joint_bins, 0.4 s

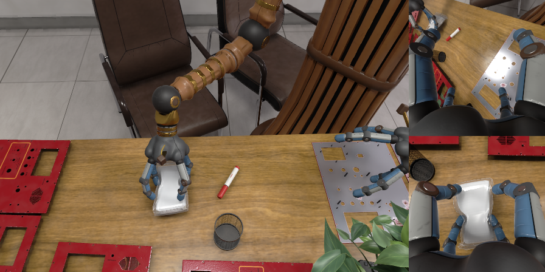R joints 16 15 -17 83 27 -70 92, 768 -155 74, 43 38 -82, 4 -91 -40, 99, tips 0 -60 179, 59 0 179, 0 59 179, -60 1 179. L joints 10 -28 21 134 55 -102 12, 354 232 185, 30 -62 -72, -90 -44 0, 195, tips 0 110 179, 110 0 179, 0 -110 179, -110 0 179. Torso joints 494. Camera 988 205 924, -43 -40 -81, -68 73 0

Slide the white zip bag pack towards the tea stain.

126 126 128 121 128 137 125 110 128 128 128 128 128 128 128 129 128 128 128 128 128 128 128 128 128 128 128 255 128 128 128 128 128 128 128 128 128 128 128 128 128
